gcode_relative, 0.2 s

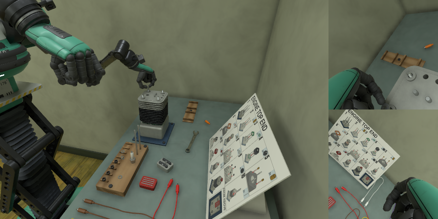R 503 -130 418, -1 -1 -100, 98 17 -1, 10, tips 18 29 106, 18 65 108, 7 43 74, -10 40 66, -21 39 60. L 482 329 224, 4 -1 -100, -50 -87 -1, 3, tips 18 -34 106, 19 -59 108, 6 -44 68, -10 -41 60, -22 -40 54. Base. Camera 789 -455 582, -24 84 -49, 96 27 -1

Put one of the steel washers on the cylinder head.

T1 G91 G1 X0.0 Y0.0 Z0.0 A0.0 B0.0 C0.0 S9.2
T2 G91 G1 X0.4 Y-0.3 Z-1.2 A-0.1 B-0.2 C0.0 S0.5
